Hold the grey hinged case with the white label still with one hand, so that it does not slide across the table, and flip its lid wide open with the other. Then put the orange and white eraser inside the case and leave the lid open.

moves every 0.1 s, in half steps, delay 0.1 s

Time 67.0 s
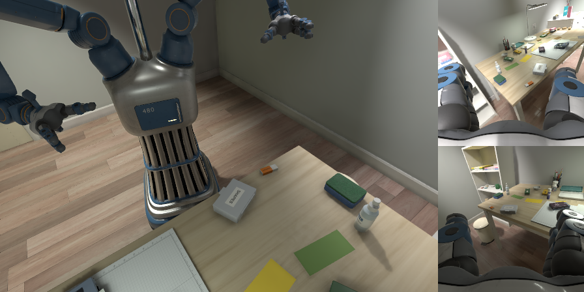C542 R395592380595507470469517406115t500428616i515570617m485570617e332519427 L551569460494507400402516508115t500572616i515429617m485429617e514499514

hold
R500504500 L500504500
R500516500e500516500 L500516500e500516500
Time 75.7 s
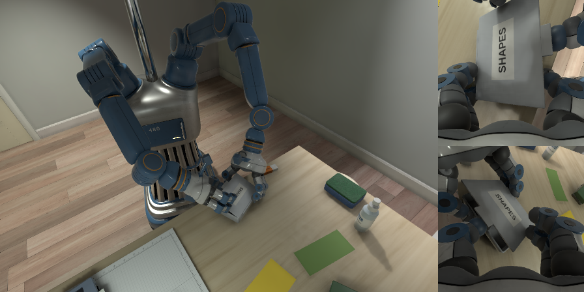C542 R496638351583556503524468408047t500463616i515532617m485532617e411576409 L508647363471575441415508552076t500547615i515448617m485449617e506553448

hold
Ri500502500
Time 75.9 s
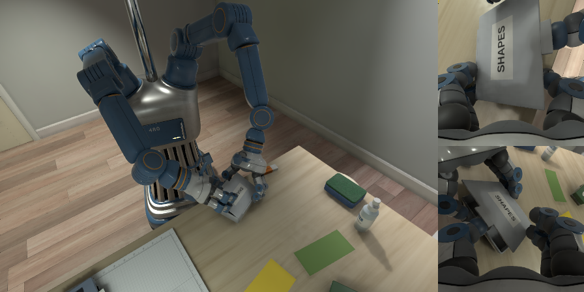C542 R496637351583556503524468408049t500463616i515534618m485534617e411576409 L508647363470575441415508552076t500547615i516448617m485449617e506553448

R500498500 Lt500483498i499519499m501516499
R502494498498498500500 Lt500494500i500507500m500506500
R504488499 Lt500501500i500499500m500499500
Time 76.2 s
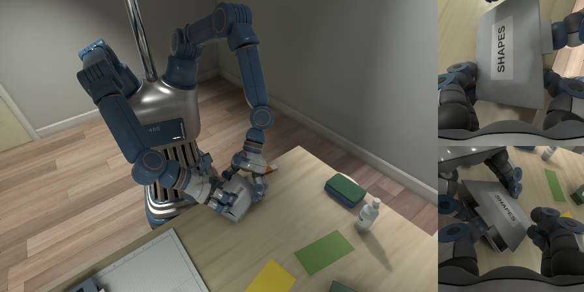C542 R496637351583556503524468408050t500462616i515535618m485535618e411576409 L508647363470575441415508552076t500547615i516448617m485449617e506553448

R505488497498498500500 Lt500501500i500499500
R505490497 L500500502500500500500t500501500i500499500m500498500
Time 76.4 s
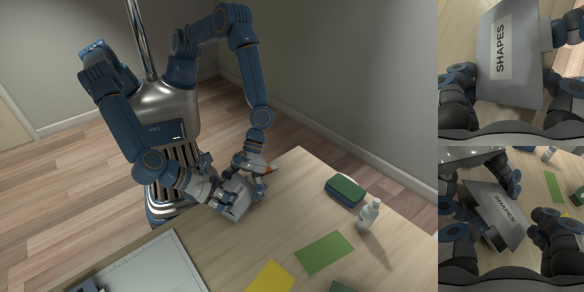C542 R496636351583556503525467409050t500463616i515535618m485535618e411576409 L508647363470575441415508553078t500548615i516447617m485448617e506553448

R502494500 L501494504496496501500t500502500i500498500m500498500
R502494500 L505486507491490502500t500507500i500495500m500495500
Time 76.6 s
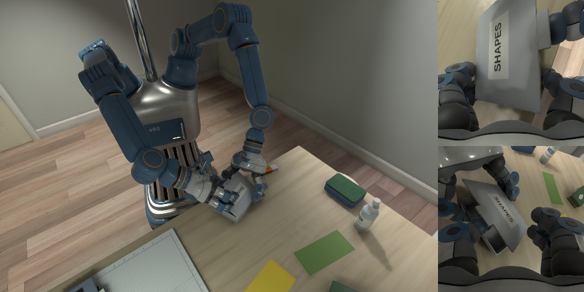C542 R497635351583556503526467409050t500463616i515536618m485535618e411577409 L508647363470575441415508553080t500549615i516446617m485447617e506553448

L510474512487484503500t500512500i499492500m500492500
L513470515483480505500t500509500i499496500m500495500
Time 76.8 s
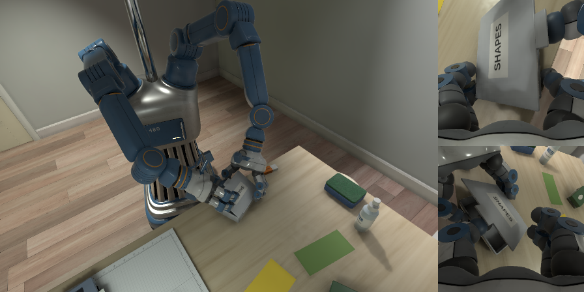C542 R497634350583556503526467409050t500463616i515536618m485535618e411576409 L509646364472573438413508549084t500551615i516444617m485445617e509552451

R502498500 L518476514483480505500t500505500i499500500m500499500
L521482508485482503500e560522557
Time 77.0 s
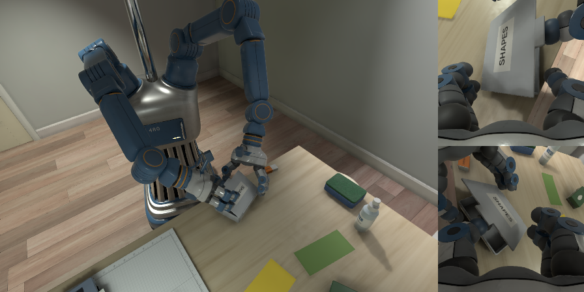C542 R497634350583556503526467409050t500463616i515536618m485535618e411576409 L510643366476569432410510542095t500558616i515440617m485441618e514551457

R500498500 L521484508485484503500e551526551
R500496500 L519490508487486503500e525512528
